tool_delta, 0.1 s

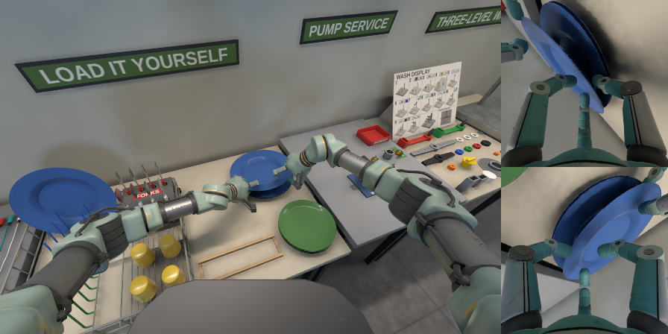R 131 627 563, -38 87 32, -67 -50 56, 42, tips 0 -29 132, 25 15 132, -25 15 133. L -6 649 525, 41 61 68, -14 78 -61, 28, tips 0 22 147, 19 -11 146, -19 -11 147. Base. Head 0 46. Camera 1473, 0 72 69, 100 0 0

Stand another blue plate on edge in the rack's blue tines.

R500501499500500500499t500503499i500500500m500500500 L500496505t500500500i500500500m501500500 B500500500
